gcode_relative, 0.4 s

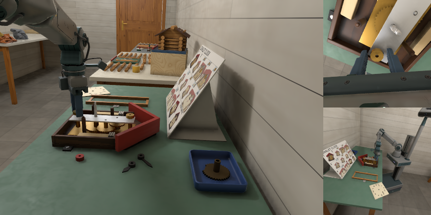R 489 91 893, 0 1 -100, 14 -99 -1, 39. Base. Camera 414 -680 1186, 41 84 -35, 91 -42 5

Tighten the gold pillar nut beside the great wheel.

G91 G1 X0.3 Y-0.4 Z0.3 A0.2 B0.1 C24.7 S0.1
